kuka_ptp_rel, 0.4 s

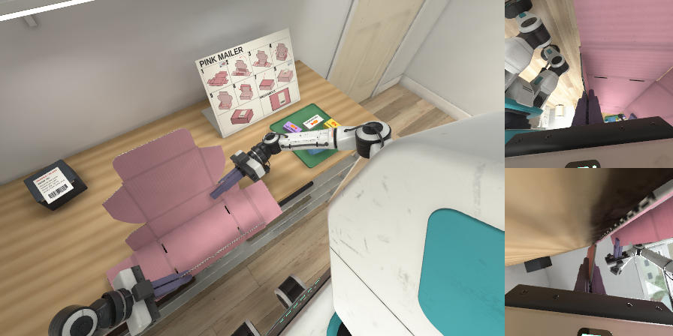R joints 76 44 -103 77 -3 53 -87, 511 -52 70, 0 98 -22, -91 9 40, 2. L joints 22 53 -23 115 97 -82 121, 371 150 35, -6 -70 -71, 99 -10 2, 3. Torso joints 293. Base. Camera 189 92 744, 40 -38 -84, -65 -76 3

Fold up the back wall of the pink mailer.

R: PTP_REL {A1 -5.02, A2 2.97, A3 4.77, A4 5.55, A5 -4.62, A6 -7.21, A7 -14.37}
R: GRIP(0.0)
L: PTP_REL {A1 1.18, A2 0.11, A3 0.17, A4 0.20, A5 0.97, A6 -1.05, A7 1.24}
L: GRIP(0.0)
